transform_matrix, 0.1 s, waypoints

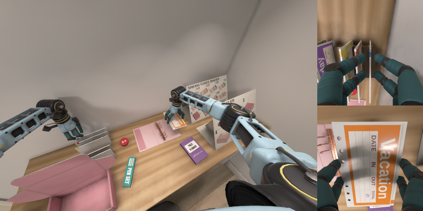R 564 -298 898, -1 2 -100, 5 -100 -2, 100, tips 19 -58 131, 19 59 133, -19 58 133, -19 -58 132. L 601 303 945, 0 0 -100, 98 17 0, 13, tips 19 15 131, 19 -15 131, -19 -15 131, -19 15 131. Base. Camera 134 -28 1483, 69 -24 -68, -33 -94 0
right matrix: 0.999 0.046 -0.015 0.564 0.046 -0.999 0.016 -0.298 -0.014 -0.017 -1.000 0.898; gripper: 0.100; thumb: 0.019 -0.058 0.131; index: 0.019 0.059 0.133; middle: -0.019 0.058 0.133; ring: -0.019 -0.058 0.132
left matrix: -0.174 0.985 -0.001 0.601 0.985 0.174 0.003 0.303 0.003 0.000 -1.000 0.945; gripper: 0.013; thumb: 0.019 0.015 0.131; index: 0.019 -0.015 0.131; middle: -0.019 -0.015 0.131; ring: -0.019 0.015 0.131
base: 0.000 0.000 0.000

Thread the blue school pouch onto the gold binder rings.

right matrix: 0.997 0.077 0.000 0.567 0.077 -0.997 0.007 -0.297 0.001 -0.007 -1.000 0.883; gripper: 0.085; thumb: 0.019 -0.044 0.133; index: 0.019 0.038 0.135; middle: -0.019 0.038 0.135; ring: -0.019 -0.038 0.135
left matrix: -0.174 0.985 -0.001 0.601 0.985 0.174 0.003 0.304 0.003 -0.001 -1.000 0.945; gripper: 0.014
